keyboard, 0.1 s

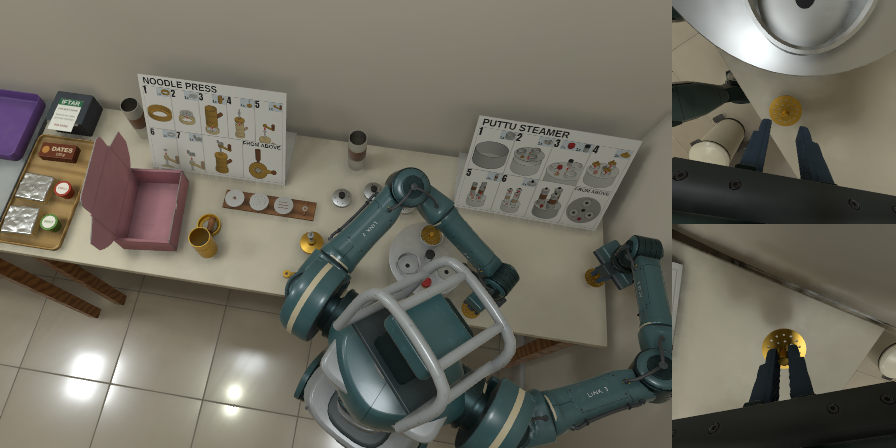R 692 1294 378, -1 100 1, 43 1 -90, 11. L 367 1312 311, -1 100 -1, 76 1 65, 30. Base. Camera 1395, 0 93 38, 100 0 0

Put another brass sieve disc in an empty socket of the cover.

R> x11
